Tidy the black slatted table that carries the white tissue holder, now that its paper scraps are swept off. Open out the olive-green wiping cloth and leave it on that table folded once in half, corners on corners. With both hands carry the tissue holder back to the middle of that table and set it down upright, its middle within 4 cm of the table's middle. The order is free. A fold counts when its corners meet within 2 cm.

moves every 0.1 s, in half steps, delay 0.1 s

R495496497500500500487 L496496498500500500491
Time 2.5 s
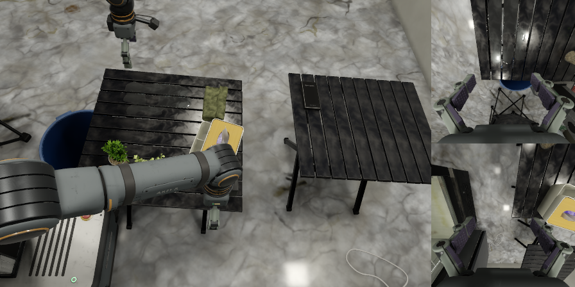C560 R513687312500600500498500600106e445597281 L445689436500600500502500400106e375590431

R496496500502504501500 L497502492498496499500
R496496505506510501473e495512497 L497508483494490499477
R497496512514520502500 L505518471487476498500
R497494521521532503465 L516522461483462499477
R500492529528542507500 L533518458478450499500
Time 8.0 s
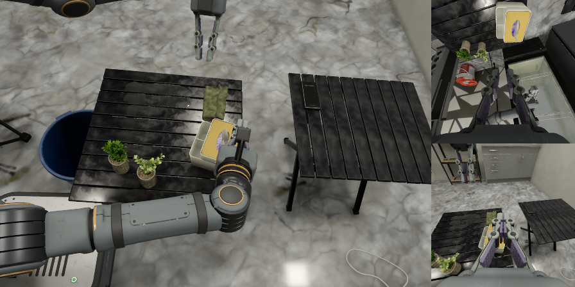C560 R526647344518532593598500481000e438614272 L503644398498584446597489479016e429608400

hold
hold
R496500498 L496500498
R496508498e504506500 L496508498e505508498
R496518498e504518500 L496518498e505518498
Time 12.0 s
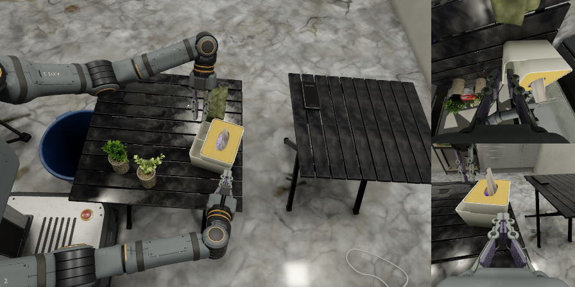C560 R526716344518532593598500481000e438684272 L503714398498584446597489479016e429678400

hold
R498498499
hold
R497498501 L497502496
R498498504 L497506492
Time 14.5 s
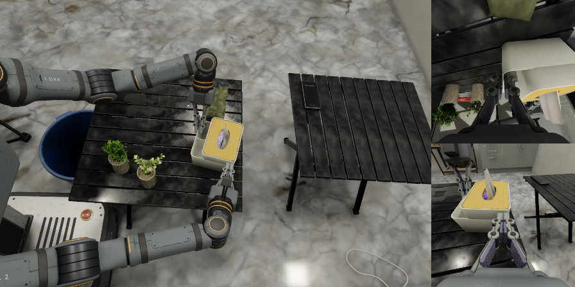C560 R528716351519532593598500480000e441679275 L503723391497584446597490479002e428683396

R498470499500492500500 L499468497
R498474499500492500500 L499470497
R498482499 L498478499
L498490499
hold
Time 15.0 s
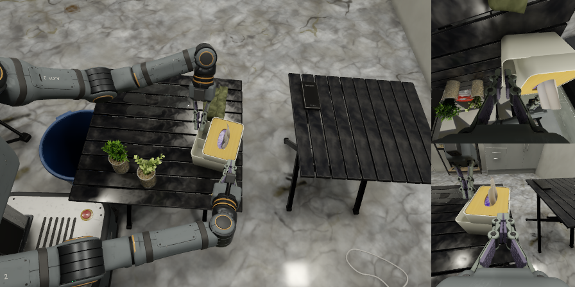C560 R528712351515532593599500484000e444675274 L503718391498584446597489479006e428682397

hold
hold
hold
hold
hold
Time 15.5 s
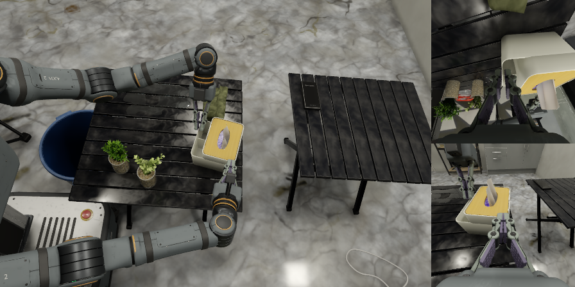C560 R528712351515532593599500484000e444675274 L503718391498584446597489479006e428682397

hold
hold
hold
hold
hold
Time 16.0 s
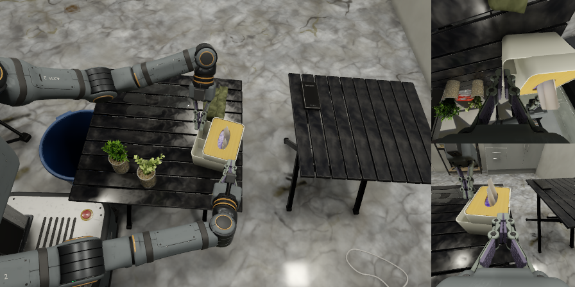C560 R528712351515532593599500484000e444675274 L503718391498584446597489479002e428682397

L496496498500500500510
hold
hold
L498498499
R496498498 L498500499
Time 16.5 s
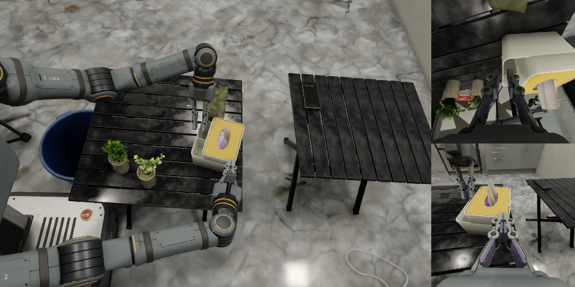C560 R528712351515532593599500484000e444675274 L503718391497584446597489479016e428682397

R496504498500502500500 L500506500
R499510497 L499512502500498500500
R501520498500504500500 L499520502500496500500
R503522499500506500500 L498524504500494500500
R499522497500506500500 L498522504501494498500
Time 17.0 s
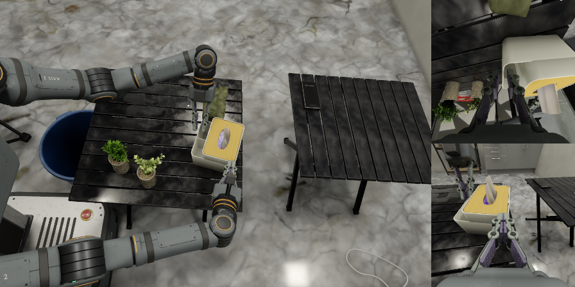C560 R529715351517532593598500482000e445672274 L503721391498584446597489480016e427683397

R498514499 L499516502
R496508498
L500500500500498500500
L498498499
L498498499500500500484
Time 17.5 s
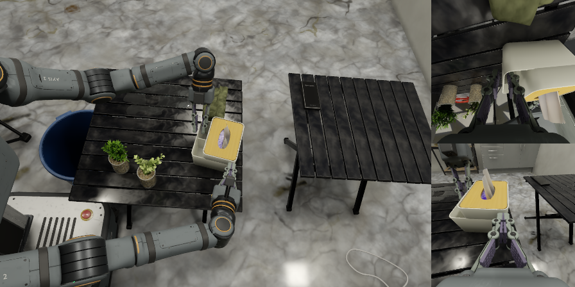C560 R529717351518532593598500481000e446670274 L504724392500584446598489482016e427683397

hold
hold
hold
hold
hold
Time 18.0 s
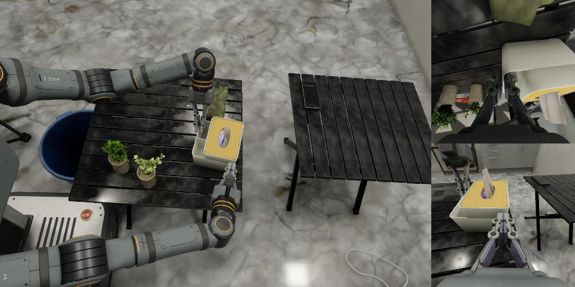C560 R529717351518532593598500481000e446670274 L504724392500584446598489482003e427683397

hold
R496494500 L498496499
R495494502
R496492505500502500500 L498494499
R495490506 L498490499
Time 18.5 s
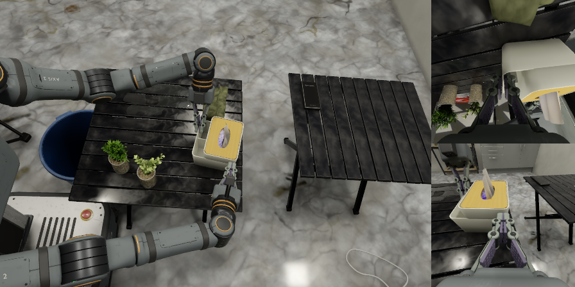C560 R529717352518532593598500480000e446670274 L504724392499584446598489482002e427683397

R497484505 L498482499
R498476504 L498474499
R496470503 L499468497
R496470500 L497470496
R494472499500498500500 L499472497
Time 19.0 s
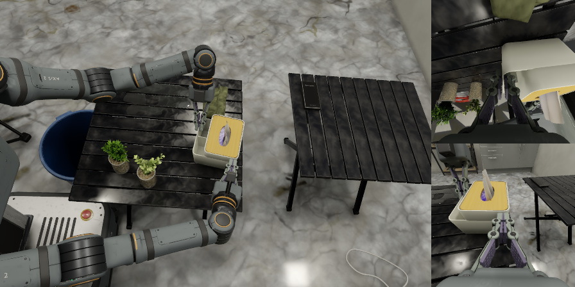C560 R530713353519533593598500480000e444674275 L504720392499584446598490483002e427683398

R494480499 L499478497
hold
hold
hold
hold
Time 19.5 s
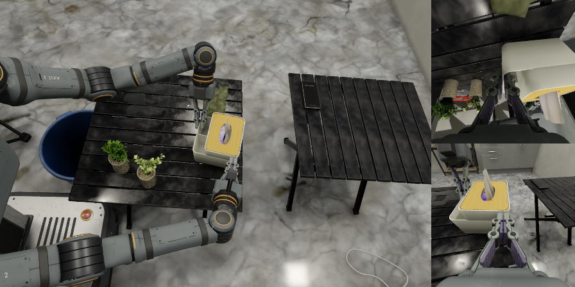C560 R530711353518533593598500481000e443674276 L504718392499584446598490482002e427682398

R496496500
R496496503501502498500
R497494505 L496494498
R496494509 L492494498
R486492511503496499500 L482492500
